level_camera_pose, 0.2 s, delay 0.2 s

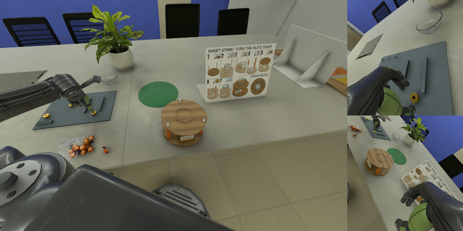R 437 164 191, 1 100 -3, -63 3 77, 36, tips 15 21 125, 23 72 125, 6 73 125, -10 40 66, -22 39 60. L -443 444 423, -1 100 -1, 72 0 -70, 42, tips 15 -18 124, 24 -75 125, 6 -75 125, -10 -40 66, -22 -39 60. Base. Head 20 50. Camera 510, 0 77 64, 100 0 0
R609541298501600497437503577036t500500500i500500500m500500500r500500500l500500500 L389611356499600499572500430042t500500500i500500500m500500500r500500500l500500500 B500500500 E500500

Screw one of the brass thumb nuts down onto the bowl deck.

Rr500500499 L389619356499600499572500430034t500496500i500502500m500502500r500500499l501500499
